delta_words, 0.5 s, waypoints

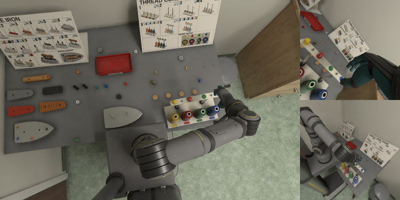R 280 792 162, 7 100 5, -18 -4 98, 33, tips 13 17 105, 18 62 106, 3 62 105. Base. Camera 1095, 0 98 20, 100 0 0

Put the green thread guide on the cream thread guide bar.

R left 114 down 7 away 53 tipnear 1 ccw 36 tipleft 1 open 1t500500500i500501500m500500500 B500500500
